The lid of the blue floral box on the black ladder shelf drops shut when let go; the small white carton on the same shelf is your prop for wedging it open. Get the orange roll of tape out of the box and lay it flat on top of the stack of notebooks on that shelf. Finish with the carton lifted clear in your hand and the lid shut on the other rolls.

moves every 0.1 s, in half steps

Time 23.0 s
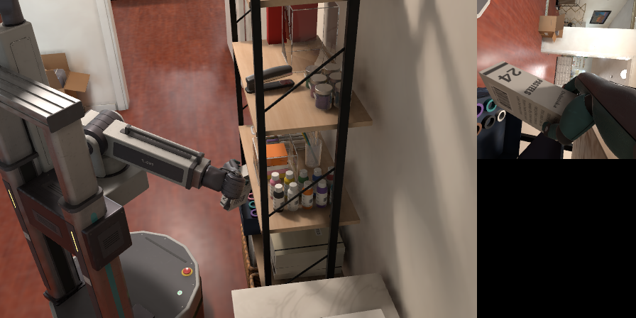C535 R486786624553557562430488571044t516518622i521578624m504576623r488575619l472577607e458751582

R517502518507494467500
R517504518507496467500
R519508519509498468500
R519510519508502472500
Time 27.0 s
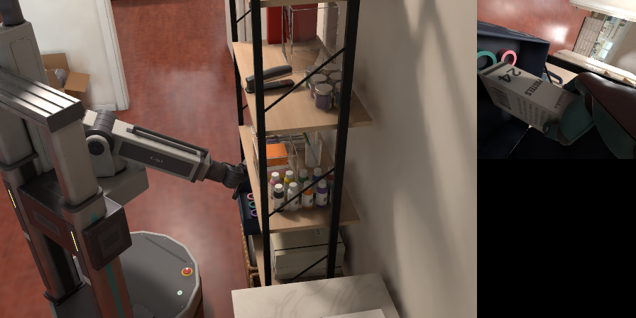C535 R508809659584543533460509591045t515517622i521579624m504577623r488575620l472576607e456771618

Rm500501500r500501500l499503499
Ri500501500l500504499
Rt500501500i500501500m500501500r500501500
Rt500499500i500501500m500501500r500502500
Rt500495499i500506499m500506499r500506500l500503499
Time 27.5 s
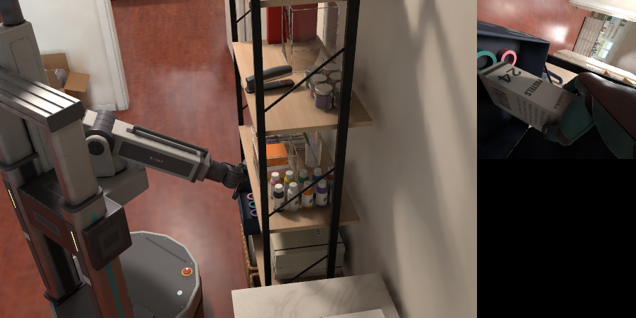C535 R508809659584543533460509591050t515515622i521581624m504579623r488577620l472580607e456771618

Rt499489499i500514498m500510499r500511500l500507498
Rt500488500i500519497m500511500r500513500l500510497
Rt500489500i501516496m500511500r499512500l501508497
Rt500491500m500510500r499511500l500510496
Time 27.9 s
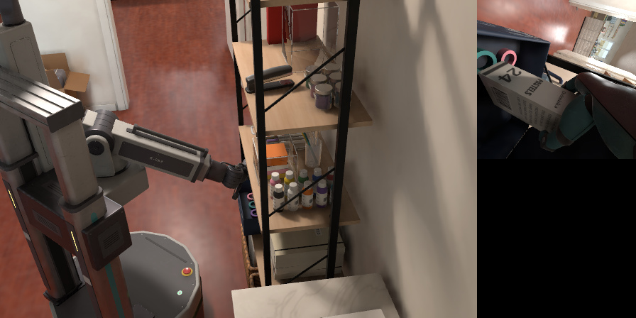C535 R508809659584543533460509591077t515503622i521599620m504591623r488591620l472590604e456771618

Rt500493500m500508500
Rr500505500l499506497
hold
R491502499505496508500
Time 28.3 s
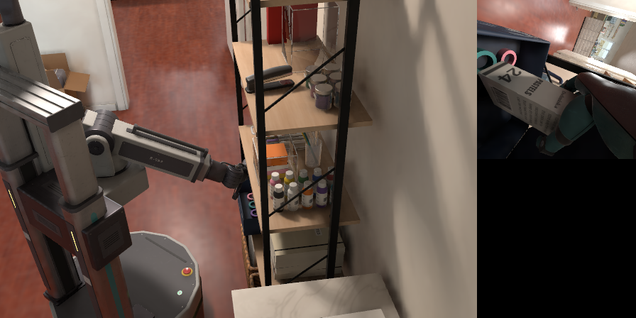C535 R508809659584543533460509591089t515496622i522603619m504599623r487599620l472598601e456771618

R477506492510492521500
R463502484516490531500
R458492476518490535500i500499500
R458486469519492541500i500498501
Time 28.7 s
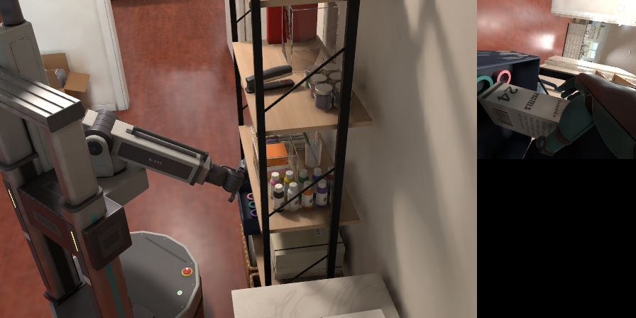C535 R500809656572554543454492588090t515496622i522603619m504599623r488599620l472598600e457770612

R462484466518496542500
R468490461515504543500i500498501
R478496453510510544500i500497501
R488506445504518543500
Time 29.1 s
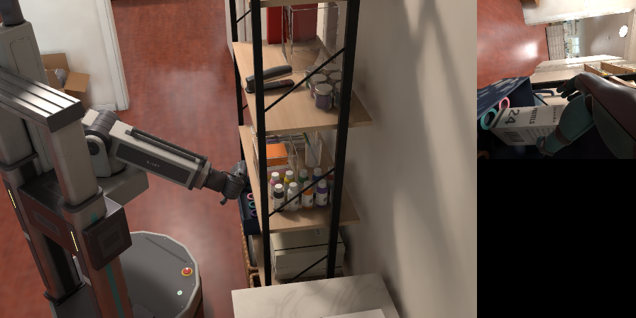C535 R493807647554569549462468587088t515496622i521600620m504599623r488599620l472598600e457769603

R494512442500524540500
R501516446499528539500
R507518455498530537500
R513520465496532533500
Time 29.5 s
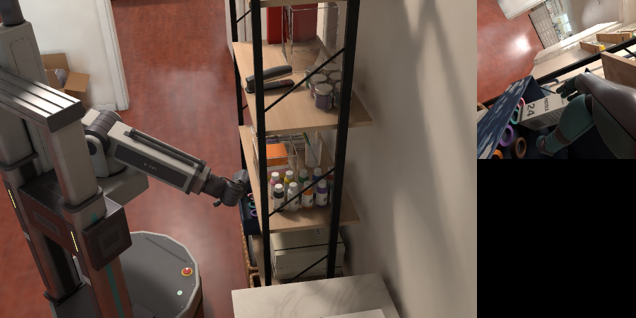C535 R492811635541582540490461592087t515496622i521598621m504599623r488599620l472598600e456769595

R518520476493532529500
R521520482494534527500
R524518489494536525500
R523518493494536525500
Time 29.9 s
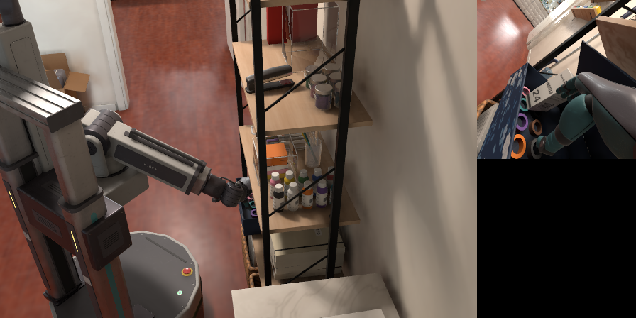C535 R496815630531591528521465591087t515496622i521598621m504599623r488599620l472598600e456769595

R522518495495536523500
R524518496494536520500
R524518496494538520500
R521516497495534518500
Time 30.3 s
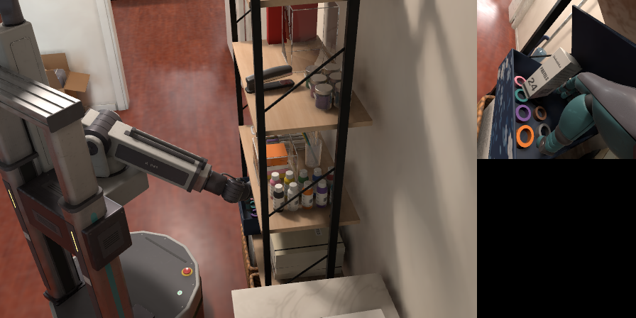C535 R501820629521596517551474582087t515496622i521598621m504599623r488599620l472598600e457769599

R517512499496526514500
R513506499496516510500
R504502500498508503500
hold
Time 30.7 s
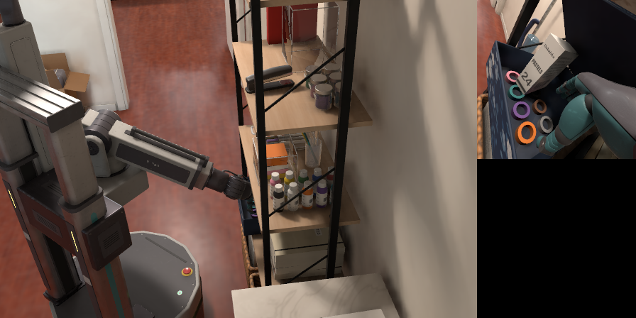C535 R503821628515598513563480575087t515496622i521598621m504599623r488599620l472598600e458768602

hold
R502500501
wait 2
R500502500
hold
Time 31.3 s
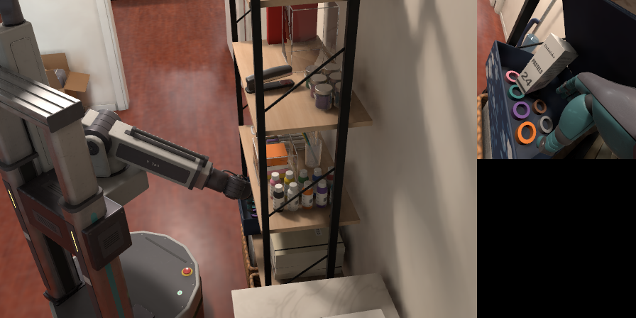C535 R503822628516598513563480575087t515496622i521598621m504599623r488599620l472598600e458768602

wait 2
Ri499500500m500499500
Rt500498500i498502499m500488500r500492501l500498501
Rt500496500i496504498m500460490r500467497l501483505
Rt500495500i495504498m501448476r501448482l505454499
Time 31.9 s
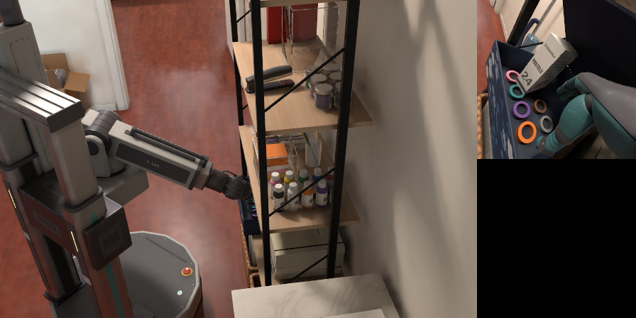C535 R503822628516598513563480575082t515494622i519600620m504582622r487587621l472593603e458768602

Rt500496500i496503499m502455467r503447466l509442479
Rm502479479r504466466l508456469
Rm501493491l506480472
Rm500496493l502495488
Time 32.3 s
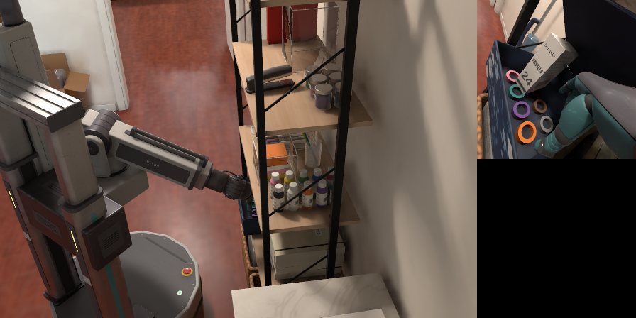C535 R503822628516598513563480575066t515491622i515603619m506539593r491533585l480534577e458768602

Rt500501500m500497494r501498493l502498493
R504508505496500502500t500504500i500497501l501499497
R506522509488502504500t500508500i500494502
R508534510482502503500t500510500i500491502
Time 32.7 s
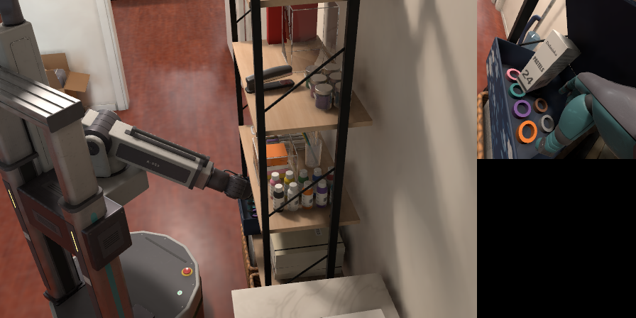C535 R504824629515599509564484575059t515495622i515600620m506537587r492532579l482532571e459769604

R506536509479502503500t500511500i500490502
R503534507481504504500t500511500i500491502
R501534506481504504500t500504500i500496501
R496534500482502503500t500502500i500495501
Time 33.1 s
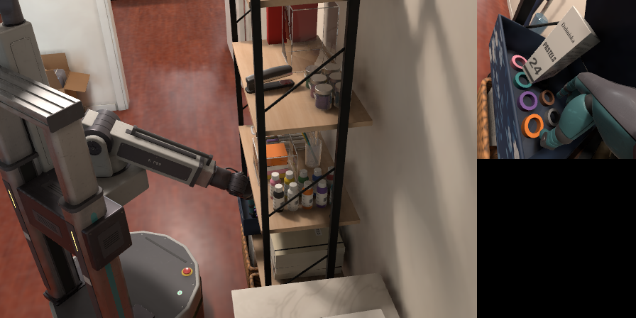C535 R504832629512599495566496575041t515507622i515590622m506536587r492532579l482532571e461772610

R490530494483502501500t500501500i500497500
R486528489487502501500i500496501
R484526488490502501500t500502500
R488528490493502500500t500502500
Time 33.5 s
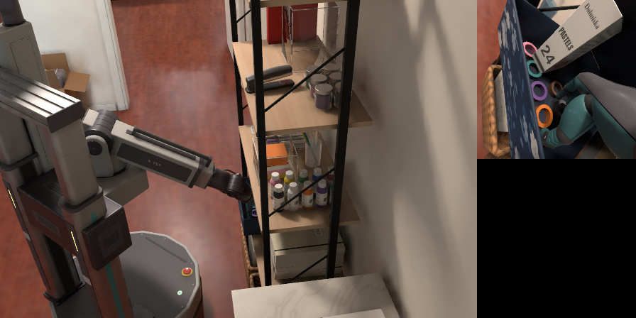C535 R502838627511598485567504574038t515508622i516586623m506536587r492532579l482532571e458776612

R493530496t500499500i500497500
R500524500499500502500t500504500i500491501m500499498r500499497l501500498
R502510501t499501500i499501500m500500499r500500499l500501500
Rl500500501
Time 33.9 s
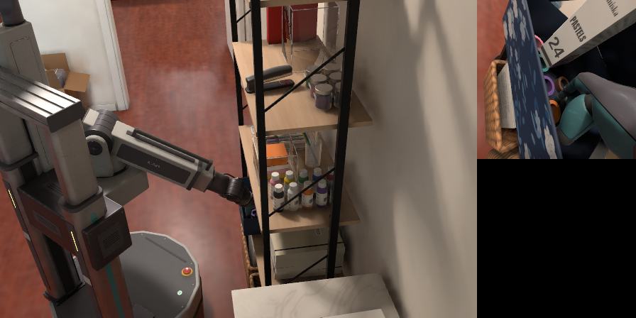C535 R501843626510598484567505574032t515511622i516580623m506536586r492531577l482532569e458779612

Rt500499500m500500501
Rm500500501
R500502500
R500506500
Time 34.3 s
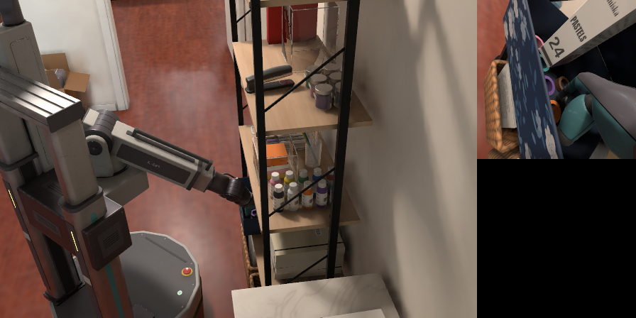C535 R501843626510598484567505574036t515510622i515585623m506536587r492532578l482532571e458779612

R502510501
R502510501
R499508502
R499508502
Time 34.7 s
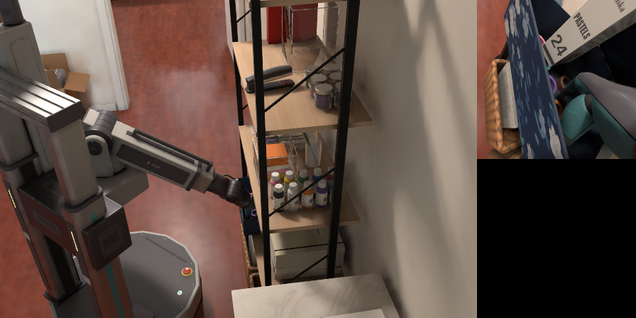C535 R501844626511598484567505574036t515510622i514585623m506536587r492532578l482532571e458781612

R502500501
Ri501500500
hold
hold
hold
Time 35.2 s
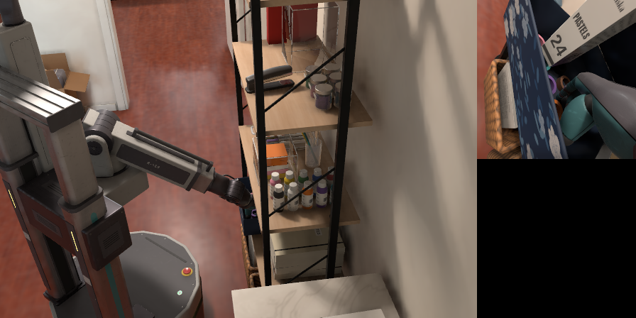C535 R501844626511598484567505574036t515509622i515585623m506536587r492532578l482532571e458781612

hold
R499498502
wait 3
Rt500503500i500493500
Rt500505500i500491500
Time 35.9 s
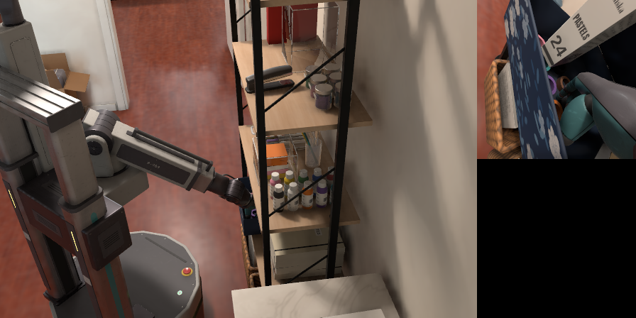C535 R501844626510598484567505574035t515510622i515584623m506536587r492532578l482532571e458780612

hold
Ri500494500
Ri500494500
Rt500501500i500496500
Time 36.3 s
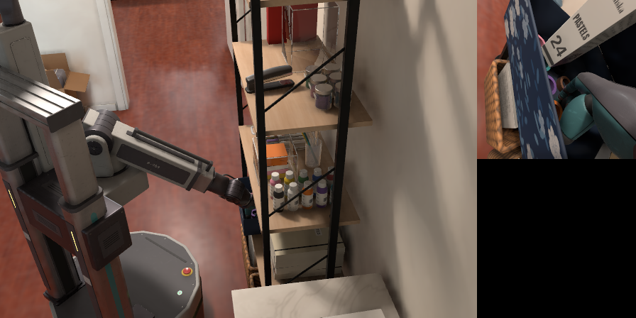C535 R501844626510598484567505574026t515515622i515574623m506536587r492532578l482532571e458780612

Rt500503500i500497500
Rt500504500i500497500
Rt500505500
Rt500502499i500499500l501500500
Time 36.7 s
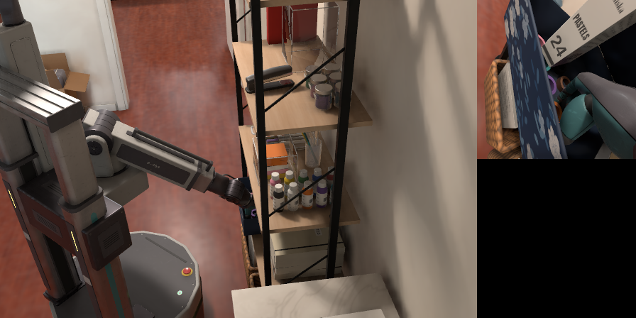C535 R501844626510598484567505574023t515516622i515572623m506536587r492532578l482532571e458780612

Rt500507499i500495500m500499498r500499498l501500498
Rt501511498i501490499m500498496r500499496l502499496
R500496500t501511498i501489498m500498496
R500490500t501515497i502485497m500498496r500499496l502499496
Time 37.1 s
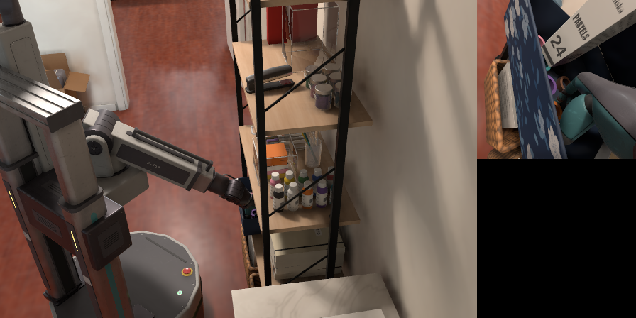C535 R501844626510598484567505574020t515518622i515571623m506535584r492531575l483531567e458780612

R502482501m500498496r500499496l502499496
R501476503503498499500m500498496r500499496l501499496
R500466504507492500500i501487498m500499496r500499496l501499496
R497454508513486499500m501499496r500499496l501500497
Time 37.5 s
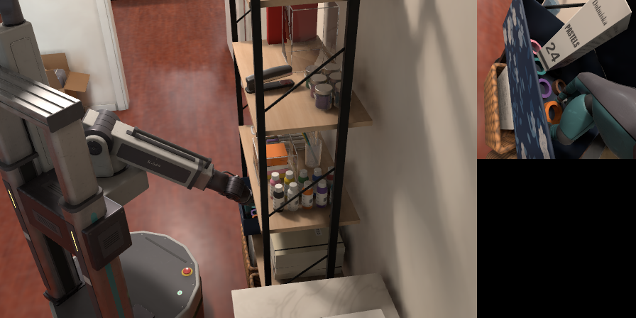C535 R501838627511598486565503576018t515518622i515570623m506533579r492529571l484530562e458776611

R494446506517482496500m501499496r500499496
R490444501519480496500i502486498m500499496r500499496l500501498
R489442488523476493500
R487440475524474492500m500500497r500500496l500501498
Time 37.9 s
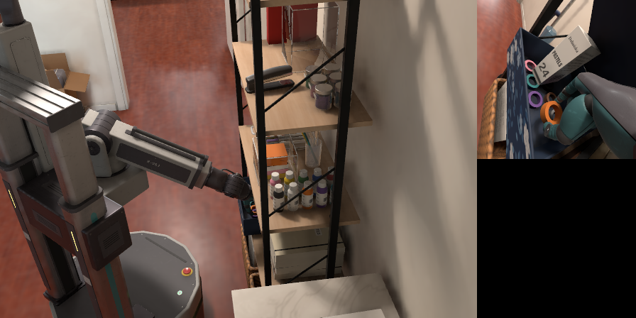C535 R499826627516599501553490584018t515518622i515571623m507532574r492528567l483530559e457769604

R485446457522474488500
R482458439518478483500
R487466423512484477500m500501498r499500497
R497470415504490474500
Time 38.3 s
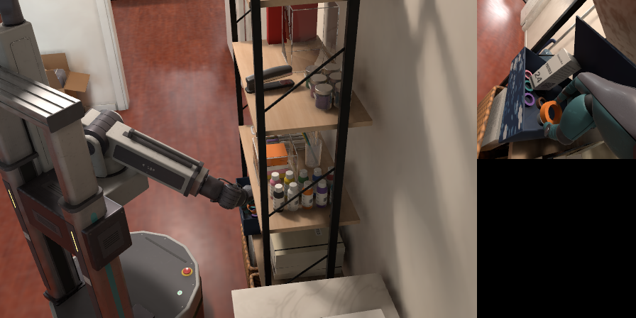C535 R496816615527595517537474589018t515518622i516570623m507532572r492529565l483531557e454766588

R508470413496494473500
R520470416487500473500
R533470422482506472500
R541474431478512474500
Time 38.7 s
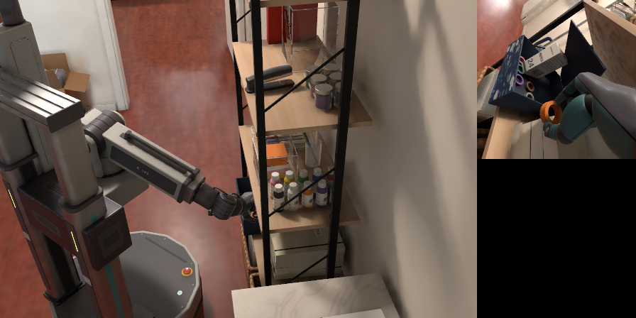C535 R500809597545588511530473591018t515518622i516570623m507533571r492528564l483531557e451763575

R545482441475516477500
R547486449472518477500
R547492456472520480500t503514498m500500499l501500500
R545496462470520483500
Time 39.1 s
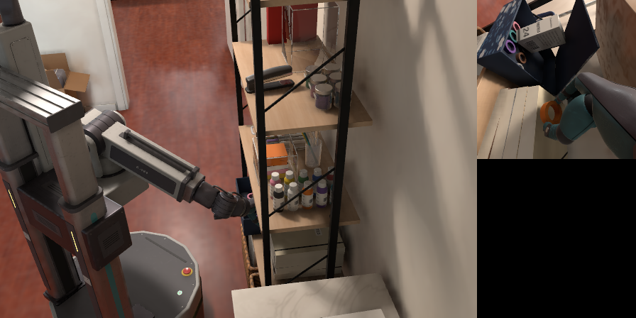C535 R510806585559580489538484591018t515519622i516570623m507533571r492528564l483531557e452760574

R543502470470520488500
R540506478470522491500
R533512485475518494500
R521518490
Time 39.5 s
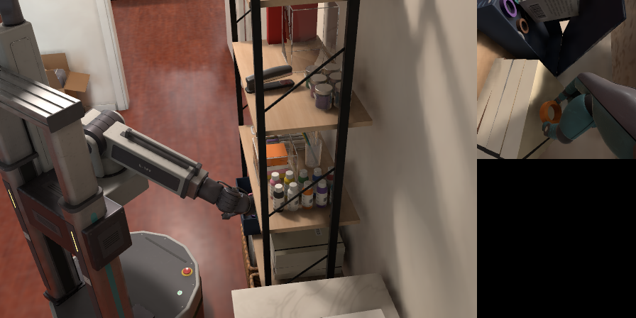C535 R519806578561572466550499587018t516519622i516571623m507533570r492528564l483531556e455760579

R513518494
R509514496
R504508500
R502502501
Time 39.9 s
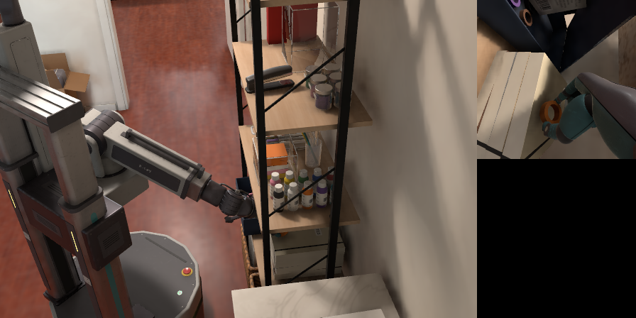C535 R521809577561571464550500586018t516519622i516571623m507533570r492528564l483531556e457763579

hold
hold
Rt501514497i501487498l500500501
Rt501510499i501493499m500500504r500501500
Rt500498501i501509500m499505523r499499514l501500505
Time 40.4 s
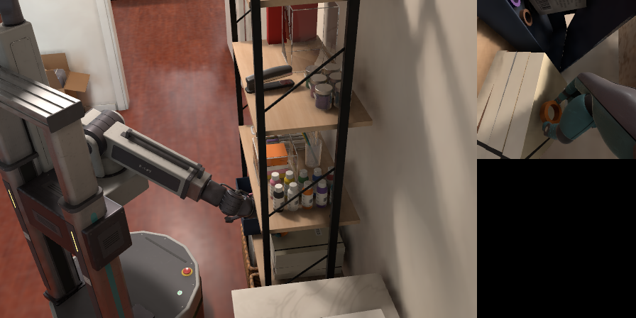C535 R521809577561571464551500586018t516519622i515571623m507533571r492529564l482531557e457763579

Rt500486502i503521499m497536548r497519546l499506528
Rt499473500i503524498m496560547r494549555l493532546
Ri504520497m498563527r497573537l488559538
Rt500487498i503514496m500540506r499553513l489559516
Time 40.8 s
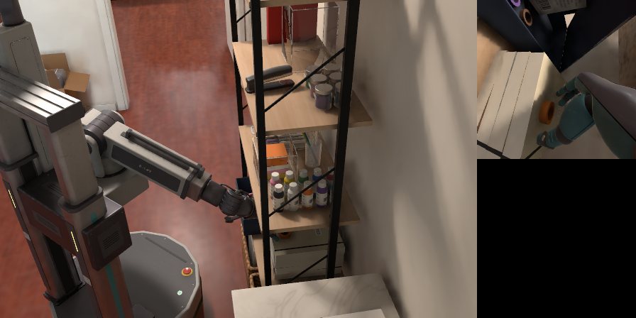C535 R521809577561571464551500586080t515496624i519595621m503586624r487573622l475559603e457763579

Rt500494498m501518499r501528499l495538498
Rm500507499r500512497l500518493
R498500503t500499500i501498501m500499500r500505498l501504498
R485498512501490498500t500504500i500496502m500496500r500499499l501500500
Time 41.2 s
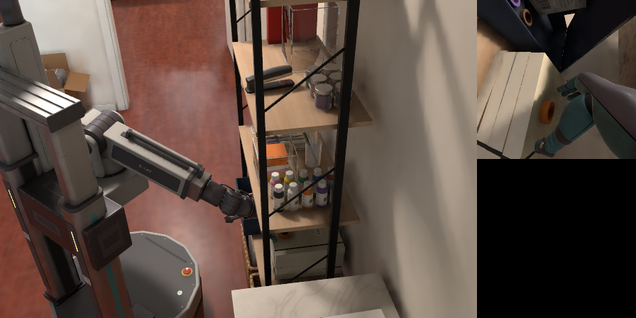C535 R520809577561571464551500586093t515491622i521603619m504604623r488603620l471599600e457763579

R471494524505480496500t500506500i500496501r500496500
R461496532505472496500i500496501m500496500r500496500
R459502538507466497500t500501500i500499500m500500499
R461506542507464497500t500505501i500497501m500499500
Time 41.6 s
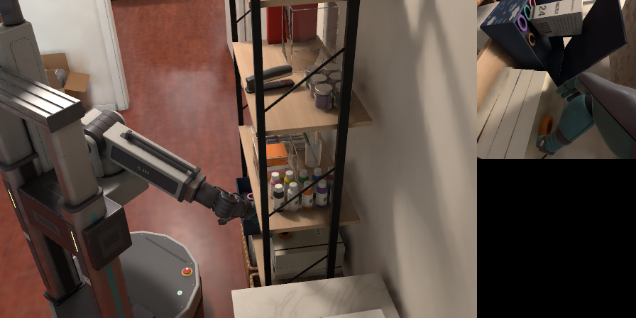C535 R513809584568570479533496594087t515496622i521598621m504599623r488598620l472597601e451764577

R465506544507464497500t500501500i500502500m500499500
R468504546506464499500i500501500
R469506552506464499500t500502500m500498500
R471506557505466496500t500499500i500499500m500499500
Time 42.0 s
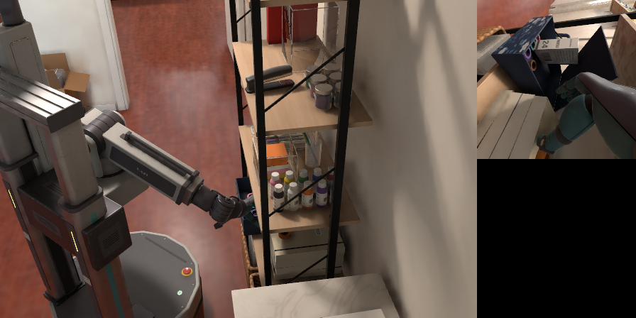C535 R506810595573569500508492599085t515498622i521598621m504598623r488598620l472597601e450766577

R473504561504466493500
R478498569505464492500
R482494576506464490500
R483492586505464489500
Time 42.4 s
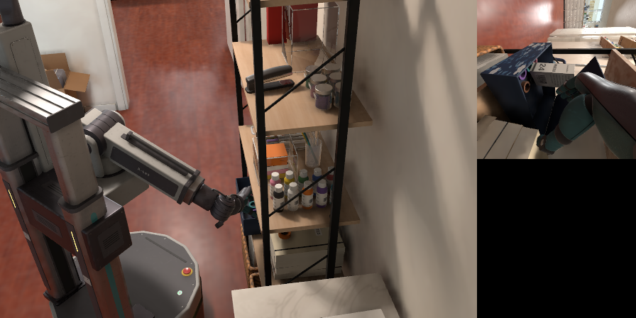C535 R501809610574564521482489598085t515497622i521597621m504597623r488598620l472597601e450768581

R484490596504462486500
R486490605505462482500
R487490610506462480500
R488492611504466479500
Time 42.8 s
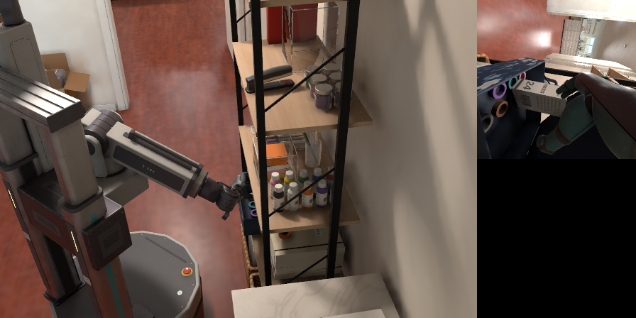C535 R498807632573553542455490589085t515497622i521597621m504597623r488598620l472597601e454769593

R492494606501470479500
R496498588500478481500
R501500565500484486500
R502502537
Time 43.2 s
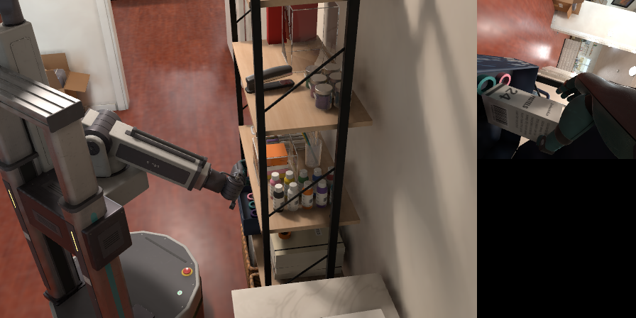C535 R497806651572544554441497580085t515497622i521597621m504597623r488598620l472597601e456771605

hold
hold
hold
R514508511497510501500t500502500i500495502m500497500r500498500l500497501
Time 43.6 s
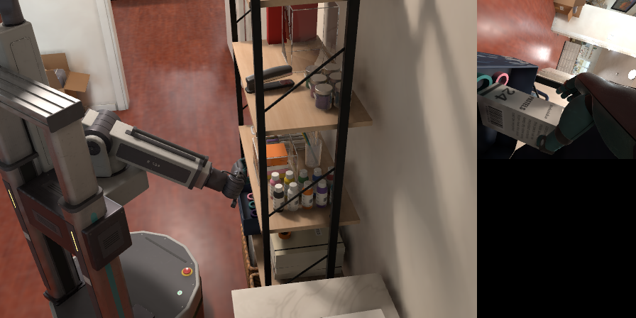C535 R497806653571543555440498580085t515497622i521597621m504597623r488598620l472597601e457771606

R527516522496520502500t500504500m500495500r500496500l500496502
R533520526496526502500l500498501
R534522524494526501500t500504500r500497500
R534522521496522502500i500499500l500499500
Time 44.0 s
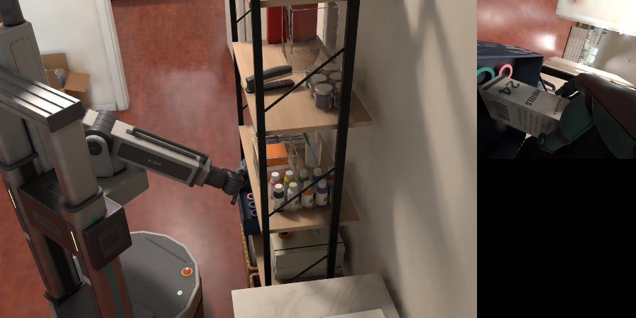C535 R503810657579546542453500588076t515501622i521592622m504593623r488594620l472594602e456773613

R533520516498518503500t500508500i500496501m500498500
R522510510t500501500i501500500m500499500
R510504504500504500500i500501500
R502500501
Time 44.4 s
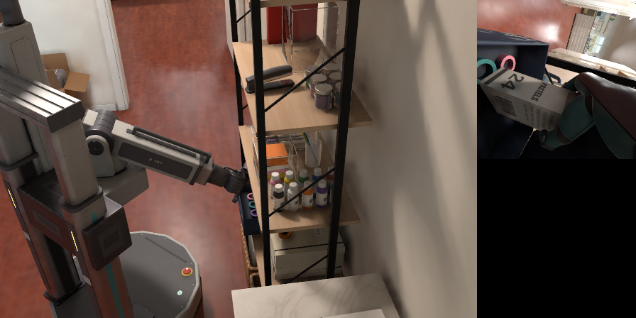C535 R508812658581547535461500592072t515505622i522591622m504592623r488593620l472593603e458774616

hold
Rt500501500i500498500m500498500l500505498
Rt500504500i500495501m500495500r500496500l500503499
Ri500496501
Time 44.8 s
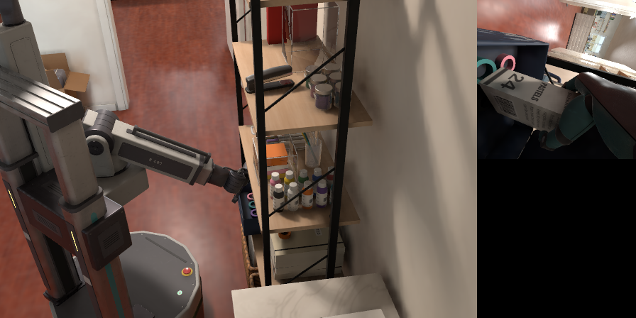C535 R508812658581547535461500592070t515505622i521589623m504590623r488592620l472596601e458774616

Rt500504500i500494501m500495500l500501500
Ri500501500m500495500r500496500l501500500
Rm500495500l500499501
Rt500502500m500495500r500496500l500497501
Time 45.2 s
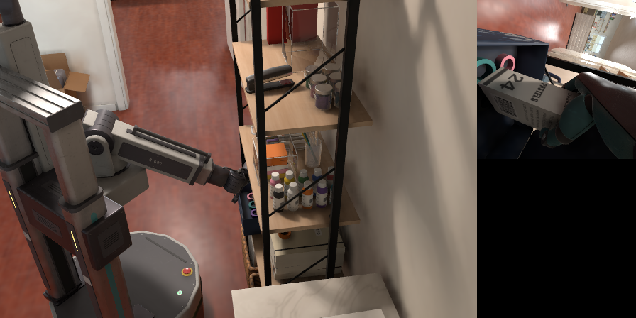C535 R508812658581547535461500592062t515509622i521588623m504583623r488587620l472596601e458774616

Rt500502500m500495500r500496500l500497501
Rt500502500m500495500r500496500
Rt500502500m500499500r500496500l500501500
Rt500502500r500496500l500502499
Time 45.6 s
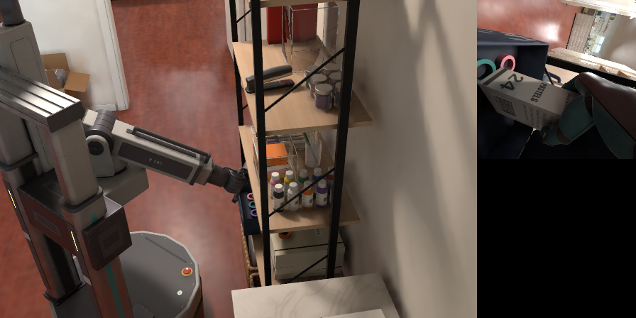C535 R508812659581547535461500592058t515511622i521589623m504580623r488582620l472594602e458774616

Rt500502500r500495500l500501500
Rt500502500r500495500l500497501
Rt500502500r500499500
Rt500502500r500501500
Rt500502500l500501500
hold
Rt500502500l501500500
Rl501497501
Rl500497501
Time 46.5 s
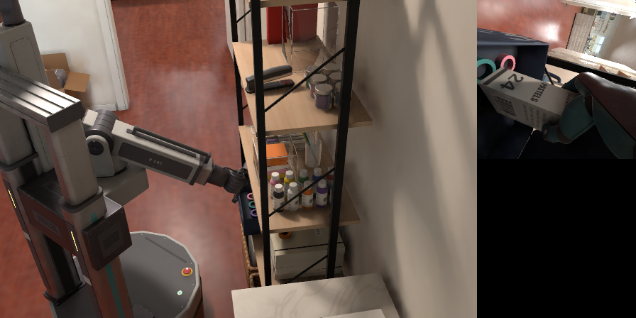C535 R508812658581547535461500592054t515516622i521589623m504580623r488580620l472591604e458774616

hold
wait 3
Rt500503499i500497500m500498499r500499500l500498501
Rt501516496i500490501m500494499r500497499l500495502
Rt502528492i499483501m500490498r500496499l501492502
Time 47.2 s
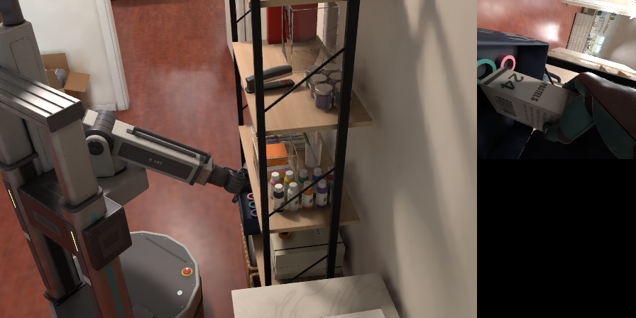C535 R508812658581547535461500592047t516519621i521583623m504579623r488580619l472586605e458774616

Rt502528491i499485500m500489498r500495499l501493502
Ri500490500m500489498r500494500l500495501
R501496503t503529491i500493500
R500490500
